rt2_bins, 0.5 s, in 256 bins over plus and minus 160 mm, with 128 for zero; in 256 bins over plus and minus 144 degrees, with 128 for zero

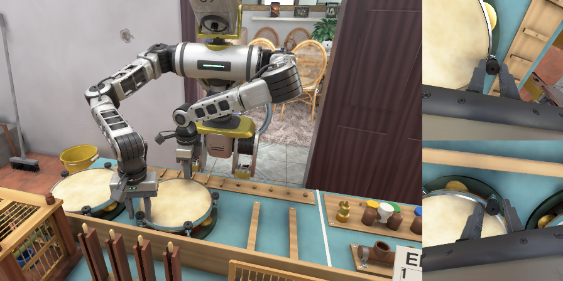R 533 -101 880, 0 0 -100, 33 -94 0, 33. L 322 -33 880, 0 0 -100, -99 -12 0, 22. Base. Camera 998 214 1398, -85 -21 -48, -25 97 0

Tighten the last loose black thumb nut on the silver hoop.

0 128 128 128 128 128 128 254 128 128 128 128 128 128 177 128 128 128
